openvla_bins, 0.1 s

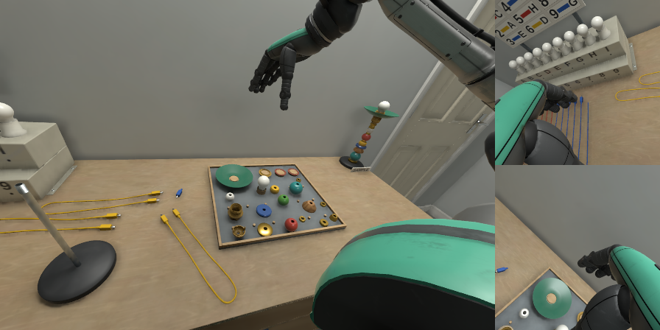R 46 -159 402, -29 81 51, -51 -58 63, 96, tips 15 -12 123, 21 106 124, 4 106 125, -13 107 122, -28 104 102. L -486 -29 75, -15 82 55, 64 51 -58, 96, tips 15 12 123, 21 -106 124, 4 -106 125, -13 -107 122, -28 -104 102. Base. Head -41 24. Camera 476, 15 -82 -55

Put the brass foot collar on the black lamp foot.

129 133 135 125 123 130 255 128 128 128 128 128 128 128 128 128 128 128 128 128 128 128 128 128 128 128 128 128 255 128 128 128 128 128 128 128 128 128 128 128 128 128 128 128 128 128 128 128 128
